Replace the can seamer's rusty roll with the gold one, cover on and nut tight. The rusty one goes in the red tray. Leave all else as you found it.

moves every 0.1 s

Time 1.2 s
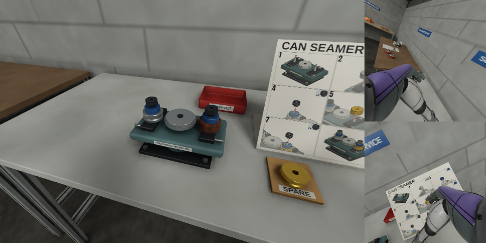C536 R602528295436556553566504575096t515488623i521606624m504606625r487607622e622555197 L464487325543546578587500452096t515512623i521394624m504394625r487393622e398482249

hold
B500502495
B499505484
B499511468
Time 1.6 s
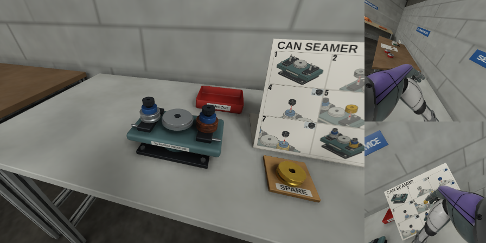C536 R602529295436555553566504575096t515488623i521606624m504606625r487607622e623555199 L464487325543546578587500451096t515512623i521394624m504394625r487393622e398482248

B498516452
B498521440
B498524432
B498525428
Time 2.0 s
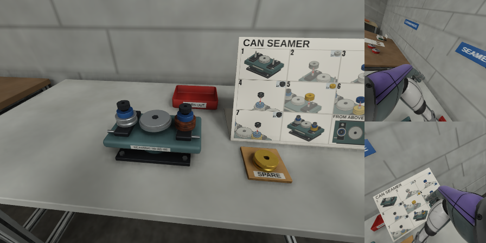C536 R602528295436555553566504575096t515488623i521606624m504606625r487607622e624555201 L464487325543546578587500452096t515512623i521394624m504394625r487393622e398482246

B498524428
B499523433
B499521439
B499516453
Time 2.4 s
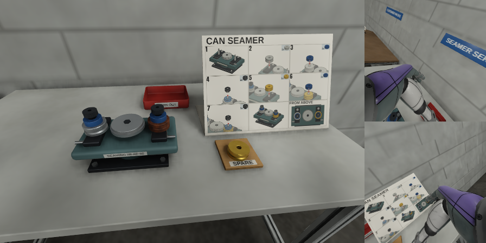C536 R602528295436555553566504575096t515488623i521606624m504606625r487607622e623555198 L464487325543546578588500452096t515512623i521394624m504394625r487393622e398481249

B499511466
B499505483
hold
hold
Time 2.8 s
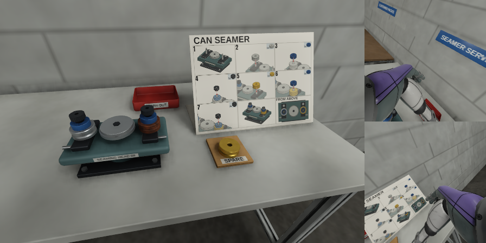C536 R602528295436555553566504575096t515488623i521606624m504606625r487607622e622555197 L464487325543546578587500452096t515512623i521394624m504394625r487393622e398482249

hold
hold
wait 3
Lr500504501
Li501500500m501500500r500524499
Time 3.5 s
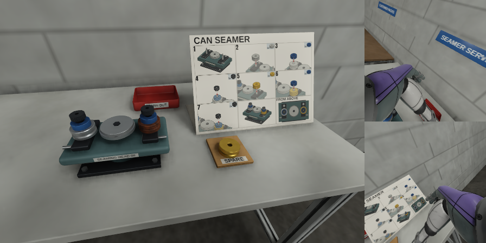C536 R602528295436556553566504575096t515488623i521606624m504606625r487607622e622555197 L464487325543546578587500451096t515512623i521394624m504394625r487394622e398482249

Li502500500m502500500r501558481
Lr502560455
Li502500500r503539449
hold
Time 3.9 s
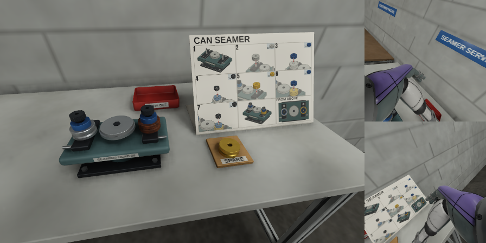C536 R602528295436556553566504575096t515488623i521606624m504606625r487607622e622555197 L464487325543546578587500451096t515512623i523395624m506394625r489459582e398482249

hold
Lr500500494
hold
L500501500499500499500
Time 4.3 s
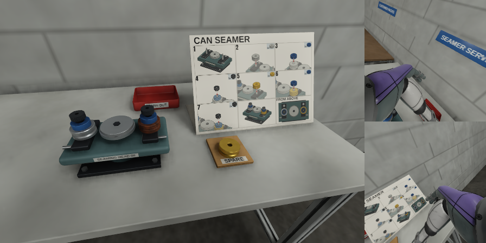C536 R602528295436556553566504575096t515488623i521606624m504606625r487607622e622555197 L464487325543546578587500451096t515512623i524395624m506394625r490460567e398482249

L500504500498501495500
L501507500496502491500e495505497
L501511499494503487500e493506493
L503512497492504482500e491509493
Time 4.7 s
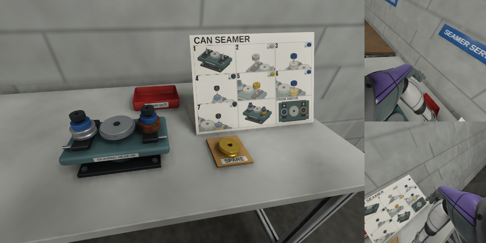C536 R602528295436556553566504575096t515488623i521606624m504606625r487607622e622555197 L465489325550544574586488450096t515512623i524395624m506394625r490460566e396483248

L505514496489504476500e488513494
L507515495487505471500e487516494
L510513493486506467500e485519493
L514509491484506461500e484523494
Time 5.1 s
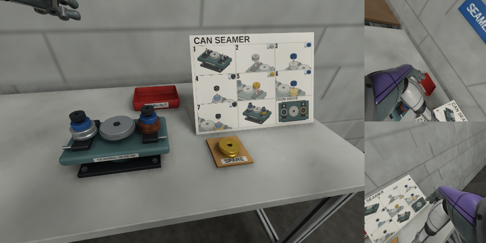C536 R602529295436555553566504575096t515488623i521606624m504606625r487607622e622555197 L469495322571531563568447450096t515512623i524395624m506394625r490460566e391490245

L516503489482506456500e485525496
L519495487479506450500e484528497
L519486486476507446500e485530499
L515477488474507443500e487533503
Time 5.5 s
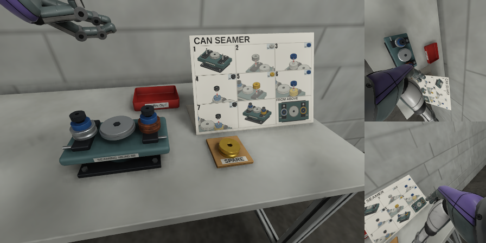C536 R602529295436555553566504575096t515488623i521606624m504606625r487607622e622555198 L477492317585492553511406469096t515512623i524395624m506394625r490460566e385501244

L510468491471507439500e488536507
L503462495467508438500e490536511
L496459501464509437500e494535516
L488459510460510436500e496535519
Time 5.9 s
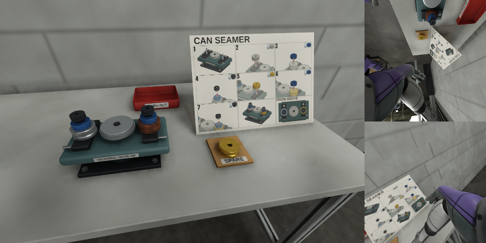C536 R602528295436555553566504575096t515488623i521606624m504606625r487607622e622555198 L478475315562449560429431514096t515512623i524395624m506394625r490460566e380515247

L482466520456511438500e500533524
L480476529453512440500
L483488538449513442500
L490503545446513446500
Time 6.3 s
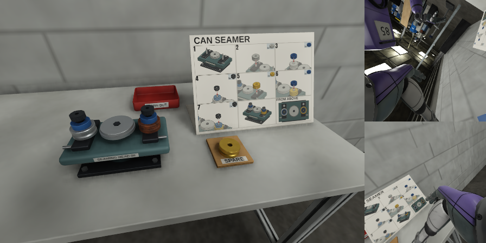C536 R602528295436556553566504575096t515488623i521606624m504606625r487607622e622555198 L469465326530460586414528543096t515512623i524395624m506394625r490460566e381527258

Re500500500 L501519548444513452500e513516534
L514532544444512459500e515509534
L525543538442511464500e517503534
Re500501500 L535555529442509472500e519499532
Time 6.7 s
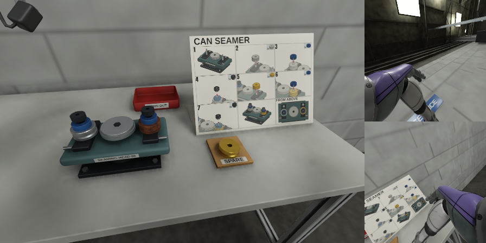C536 R602529295436556553566504575096t515488623i521606624m504606625r487607622e622555198 L473480345538517591459591500096t515512623i524395624m506394625r490460566e388532272

L541561517444506479500e519494530
L537561507446502486500e519490527
Re500501500 L524553500452497493500e517487520
Re500500500 L514548493456494498500e515484516
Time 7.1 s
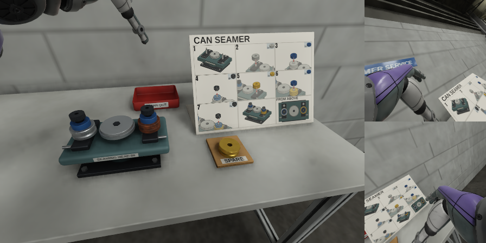C536 R602528295436556553566504575096t515488623i521606624m504606625r487607622e622555198 L488505348551565557479573435096t515512623i524395624m506394625r490460566e395528282

L508542487461493502500e514483512
L503542486468494510500e513484511
L498540487477496519500e514487512
L495537488483499522500e514488511
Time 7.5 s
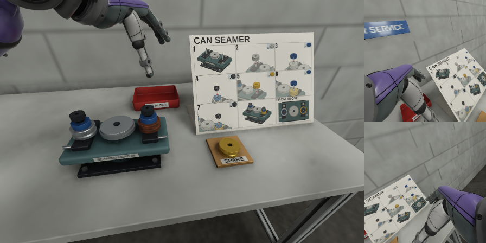C536 R602528295436556553566504575096t515488623i521606624m504606625r487607622e622555198 L489524342537590524480533408096t515512623i524395624m506394625r490460566e401522287

L493532487486500522500e513490510
L491526487487501520500e510492508
L491520488489501517500e510493507
L492514491492501513500e508494505
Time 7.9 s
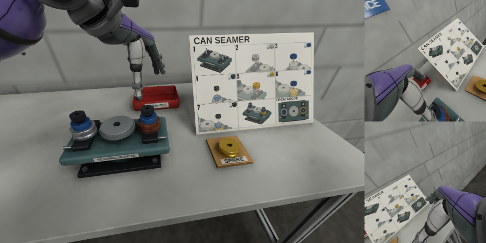C536 R602529295436556553566504575096t515488623i521606624m504606625r487607622e622555198 L485536336510599506474509404096t515512623i524395624m506394625r490460566e405518291

L494509492494501510500e506493503
L496505495496501507500e503496502
L498502498
hold
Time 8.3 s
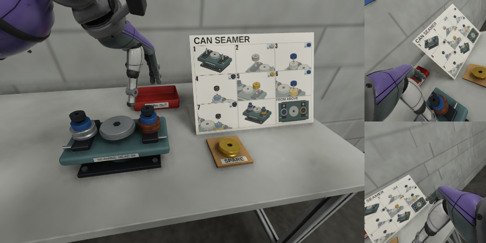C536 R602528295436556553566504575096t515488623i521606624m504606625r487607622e622555198 L482539333500600500472500404096t515512623i524395624m506394625r490460566e407517292

L500501500
hold
hold
L500511499t500495501i500509501m500506500
L499522499t500489501i500514501m500511500
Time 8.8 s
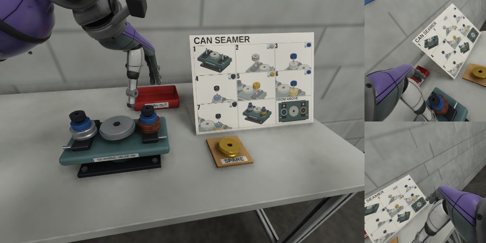C536 R602528295436556553566504575096t515488623i521606624m504606625r487607622e622555198 L482540333500600500472500404096t515511623i524397625m506395625r490460566e406518291

L499527499t500489501i500514500m500512500
L500523500t500487500i500511500m500512500
L500517500t500488500i500512500m500512500
L500511500t500487500i500513500m500512500
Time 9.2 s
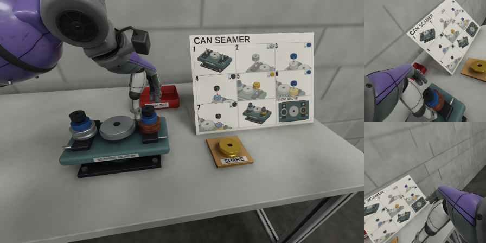C536 R602528295436556553566504575096t515488623i521606624m504606625r487607622e622555198 L482550333500600500472500404068t515496624i524414625m506411625r490460566e404522291

L500507500t500487500i500512500m500512500
Lt500489500i500512500m500512500
L500501500t500490500i500512500m500512500
Lt500491500i500512500m500512500
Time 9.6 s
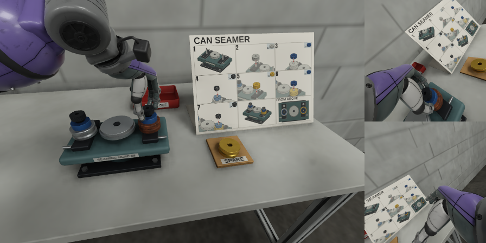C536 R602528295436556553566504575096t515488623i521606624m504606625r487607622e622555198 L482552333500600500472500404039t515482624i524430625m506426625r490460566e404523291

Lt500491500i500505500m500512500
Lt500490500i499500500m500505500
Lt500499499i499504499m500501499
Lt501486496i498512497m500508496r500500498
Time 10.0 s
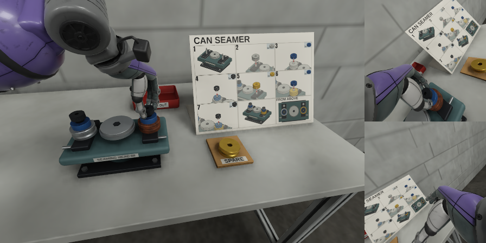C536 R602528295436556553566504575096t515488623i521606624m504606625r487607622e622555198 L482552333500600500472500404027t515474624i524433626m506432626r490460566e404523291

Lt503473490i498519494m500516493r500500497
Lt504467486i497522492m499519491
L499499499500493500500m499517492r500500497
L499499499500482500500t503465485i496523492m499520492r500500497
L500499499499468501500e522487515
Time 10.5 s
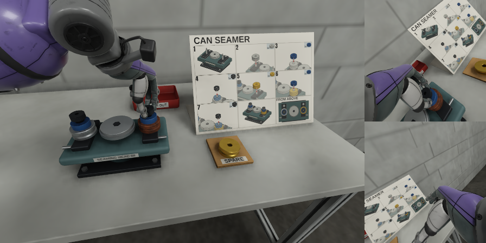C536 R602528295436556553566504575096t515488623i521606624m504606625r487607622e622555197 L482552333500600500483500401022t514472623i524435626m505434625r490460562e406522292

L500500499499455501500r500500497e534480520
L499500499500445501500t508468487i497521492m500520492e542468519
L498500499500441501500t513471489i497518493m500519492r500499497e545457513
L497500498500440501500t516474491i497516494m500517493e547454507
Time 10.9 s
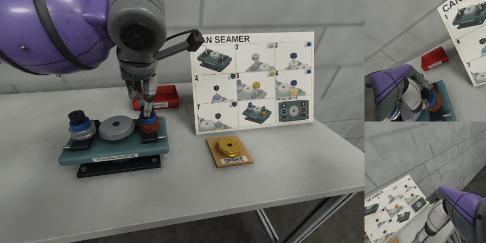C536 R602528295436556553566504575096t515488623i521606624m504606625r487607622e622554197 L483552333501600500542500409021t506471623i525438625m505433626r490460559e421510299

L497499498500441501500t515477492i496514495r500499498e546463504
L499499498499441501500t509477493m501514495r500499499e547469502
L501500499499442501500t503477492m501511495r500499499e544473499
L501499499500441501500t501478493m501509496r500499499e541478498
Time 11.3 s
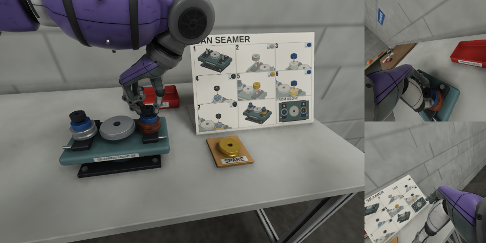C536 R602528295436556553566504575096t515488623i521606624m504606625r487607622e622555197 L482552333500600499598499479023t518473624i524435626m506436625r490458557e439496300

L501499500500441501500t500479493r500499499e535485497
L500499500500455501500t500478493m500510496e527489497
L501499500500477500500t501477492
Lt502475491i497518494m500512495
